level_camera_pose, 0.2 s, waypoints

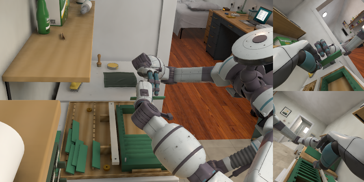R 116 613 1093, 8 65 -76, 8 -76 -65, 57, tips 21 19 153, 34 96 154, 8 97 155. L 69 610 1062, -7 67 74, 8 74 -66, 0, tips 22 -47 153, 29 -67 154, 6 -67 154. Base. Camera 825, 3 48 88, 100 -7 0
R529653523508565424508424435057t500500500i500500500m500500500 L517652515493567574508574434000t500500500i500500500m500500500 B500500500

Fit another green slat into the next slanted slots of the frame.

R529649529508565425508424435056m501499500 L517652515492567574508574434000t500485495i500511496m500507497
